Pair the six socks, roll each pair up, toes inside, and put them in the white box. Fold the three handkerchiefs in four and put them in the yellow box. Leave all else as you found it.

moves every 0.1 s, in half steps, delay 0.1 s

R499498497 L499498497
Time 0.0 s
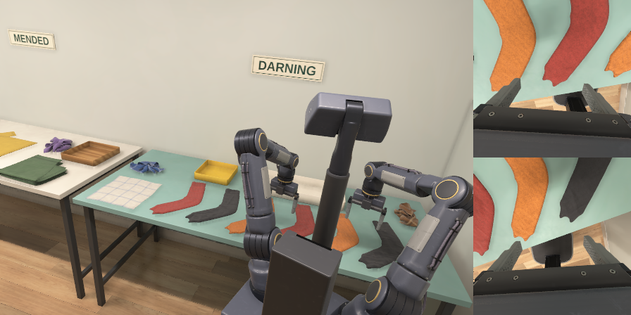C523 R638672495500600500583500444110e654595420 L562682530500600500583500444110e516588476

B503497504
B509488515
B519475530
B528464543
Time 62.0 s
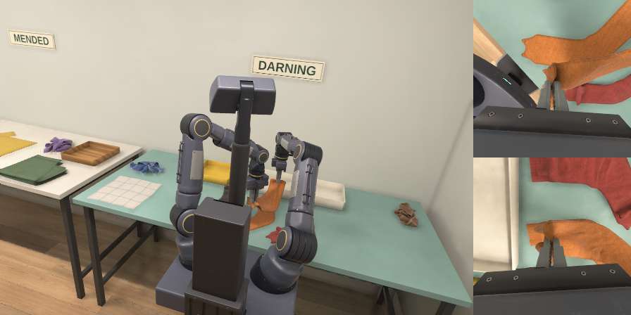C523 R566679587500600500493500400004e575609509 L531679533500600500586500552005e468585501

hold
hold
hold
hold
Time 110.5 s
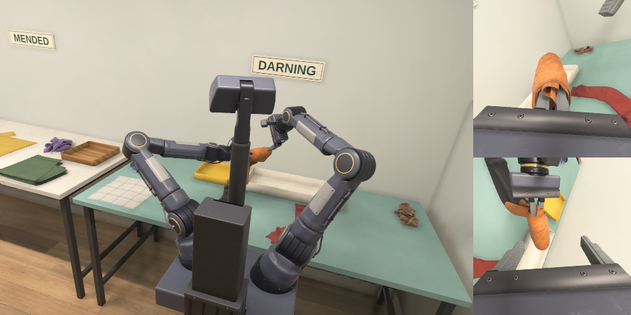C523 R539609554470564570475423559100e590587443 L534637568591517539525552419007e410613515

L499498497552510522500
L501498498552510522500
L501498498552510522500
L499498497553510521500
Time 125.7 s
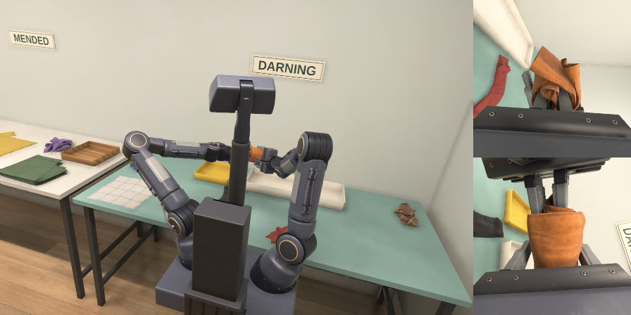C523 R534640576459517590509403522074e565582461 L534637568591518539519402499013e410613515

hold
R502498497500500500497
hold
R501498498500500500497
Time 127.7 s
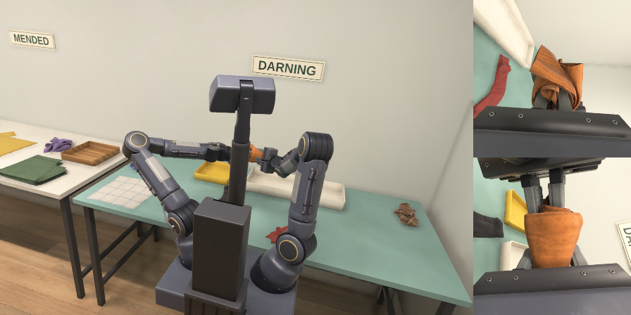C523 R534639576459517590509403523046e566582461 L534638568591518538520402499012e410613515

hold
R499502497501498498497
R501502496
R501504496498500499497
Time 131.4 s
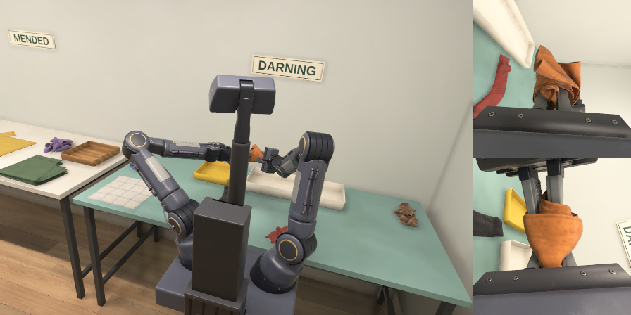C523 R536639577459517590510403523023e566582462 L534638568591518538520402499012e410613515

R502504497500500500497
R502502497498500499497
R499502497498498499497
R499502497501498498497
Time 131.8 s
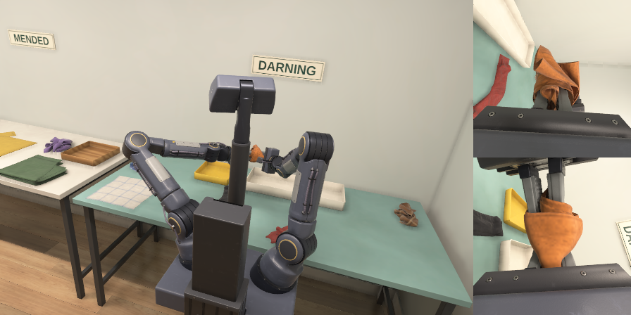C523 R536640577459517590510403523021e566582462 L534638568591518538520402499012e410613515

R499502497501500498497
R499502494501500498497
R499500494500500500497
hold
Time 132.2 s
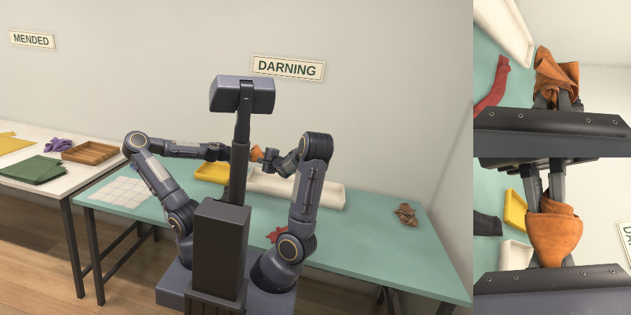C523 R536640577459516590509403522020e566582462 L534637568591518538520402499012e410613515

R499502497498500499497
hold
R498500496501498498497
hold
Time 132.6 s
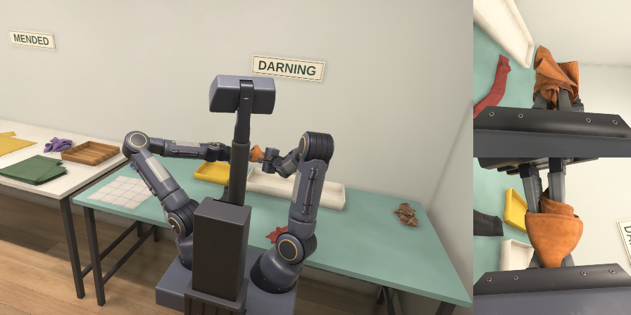C523 R536640577459517590510403523019e566582462 L534637568591518538520402499012e410613515

R499502494501500498497
hold
hold
hold
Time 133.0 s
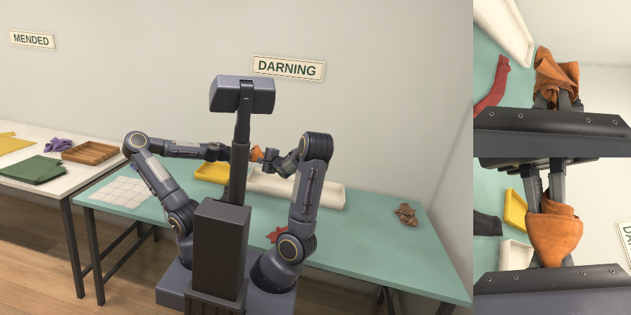C523 R536640577459517590509403522019e566582462 L534637568591518538520402499012e410613515

R499500497
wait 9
R502502497
R504502498
R506502499498500499497
R506502499
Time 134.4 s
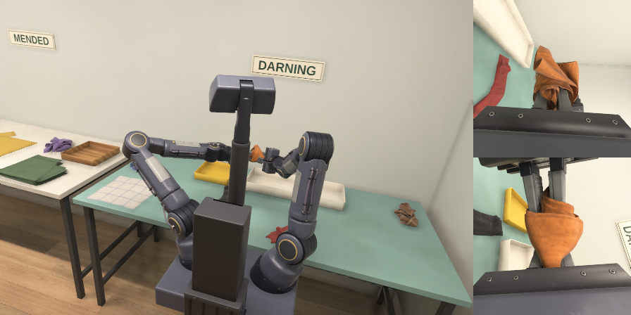C523 R537640577459517590509403522019e566582462 L534637568591518538520402499012e410613515

R507502500
R507502500500500500497
R509502501500500500497
R510502499500500500497
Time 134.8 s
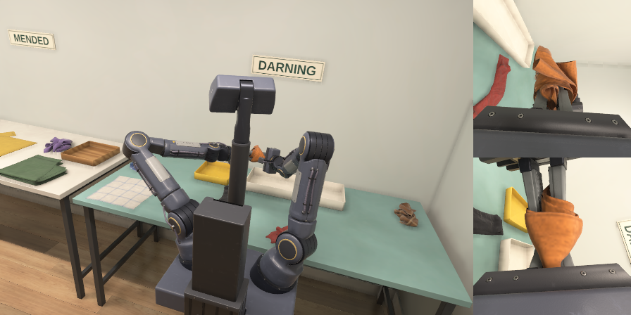C523 R538640578459517589509403523018e567583463 L534637568591518538520402499013e410613515

R512502500
R515502503501500498497e494502506
R517502504
R514502504500500500497
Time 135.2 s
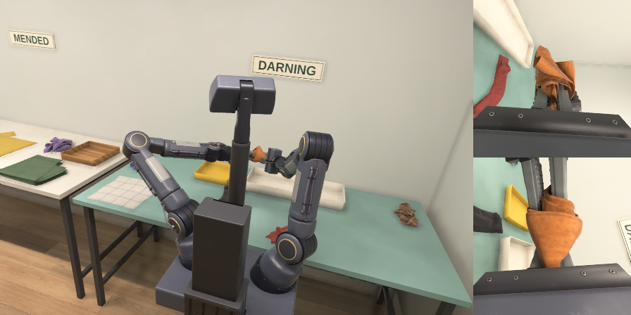C523 R540641578459517590509403523017e567583464 L534637568591518539519402499013e410613515

R514500504
R513500502500500500497
hold
hold
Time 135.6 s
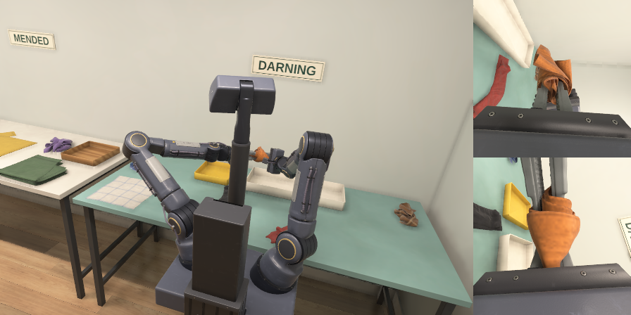C523 R543641580459517589509403523016e567583465 L534637568591518539519402499013e410613515

R501498498
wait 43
R509500501
R518502505
R528506509
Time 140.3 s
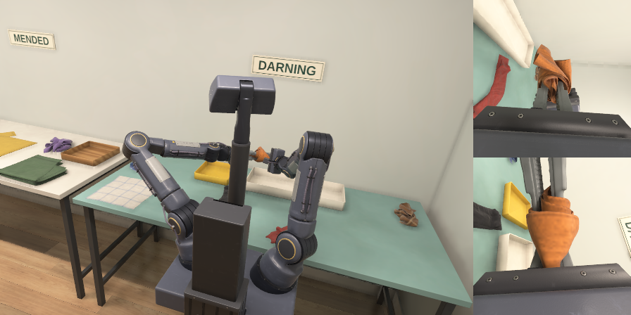C523 R544641580459517589509403523016e567583465 L534637568591518539519402499013e410613515

R533506512
R541506515
R541506515
R528502509
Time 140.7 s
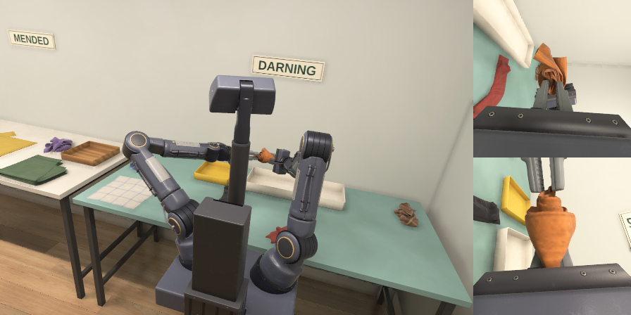C523 R551643583459517589509403523016e568584469 L534637568591518539519402499013e410613515

hold
hold
hold
hold
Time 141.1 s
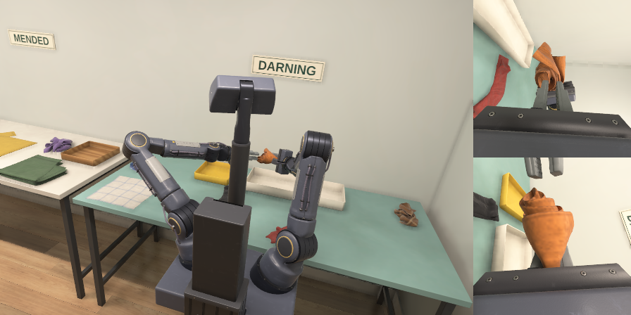C523 R553643584459517589509403523016e569585471 L534637568591518539519402499013e410613515

hold
R511502502503500485500
R522506507505498470500
R529508510504498464500
